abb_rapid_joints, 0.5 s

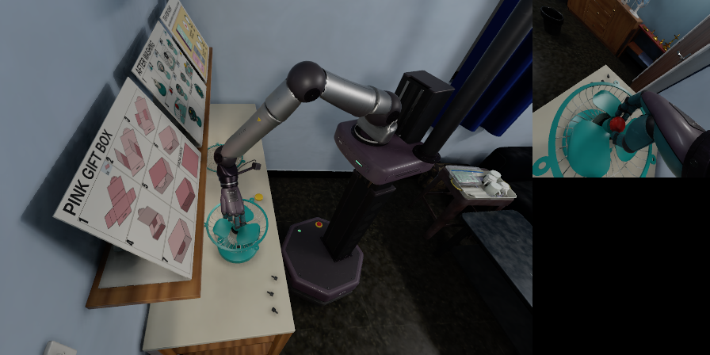R joints -2 67 -15 77 -115 -59 44, 580 42 182, -1 0 -100, 10 99 0, 27, tips 15 26 124, 24 68 125, 6 68 125, -10 43 56, -22 42 50. Torso joints 895. Base. Camera 730 540 957, -30 -62 -73, -93 37 8
MoveAbsJ [-1.8,67.4,-15.4,77.5,-114.6,-59.2,43.9], vmax, fine, tool0;
g_MoveTo 27.5;
Set_thumb [14.6,25.6,123.9];
Set_index [24.4,68.1,125.2];
Set_middle [5.6,68.1,125.3];
Set_ring [-10.0,43.3,55.7];
Set_little [-21.9,42.0,50.5];
Set_torso [895.0];
Set_base [0.0,0.0,0.0];

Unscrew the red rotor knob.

MoveAbsJ [-1.3,60.0,-10.0,95.3,-83.6,-34.8,45.6], vmax, fine, tool0;
g_MoveTo 38.1;
Set_thumb [14.6,20.6,123.9];
Set_index [24.4,73.0,125.2];
Set_middle [5.6,73.6,125.0];
Set_ring [-9.9,42.4,59.7];
Set_little [-21.8,41.0,53.5];
Set_base [-0.1,0.1,0.0];
